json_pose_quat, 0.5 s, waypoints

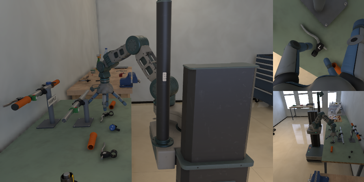R 456 443 69, 2 2 -100, 100 -5 2, 59, tips 0 -39 158, 124 0 138, 0 39 158, -124 0 138. Base. Camera -796 296 496, 97 -4 -26, -5 -100 -2
{"arm": {"position": [0.456, 0.443, 0.069], "rotation": [0.001, 0.723, 0.690, 0.015], "gripper": 0.059, "thumb": [0.000, -0.039, 0.158], "index": [0.124, 0.000, 0.138], "middle": [0.000, 0.039, 0.158], "ring": [-0.124, 0.000, 0.138]}, "base": [0.000, 0.000, 0.000]}

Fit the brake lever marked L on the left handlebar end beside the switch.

{"arm": {"position": [0.458, 0.449, 0.061], "rotation": [0.009, 0.727, 0.687, 0.007], "gripper": 0.056, "thumb": [0.000, -0.036, 0.158], "index": [0.123, 0.000, 0.138], "middle": [0.000, 0.037, 0.158], "ring": [-0.123, 0.000, 0.138]}}
